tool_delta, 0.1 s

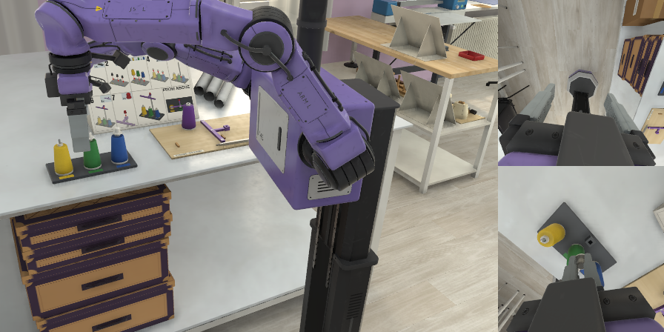R -508 652 1462, -8 100 1, 6 0 100, 15. L -298 402 848, 0 100 0, -31 0 95, 94. Base. Camera 1689, 2 48 88, 100 -4 0

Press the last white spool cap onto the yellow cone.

R535450508500500497485 L500500500500500500500
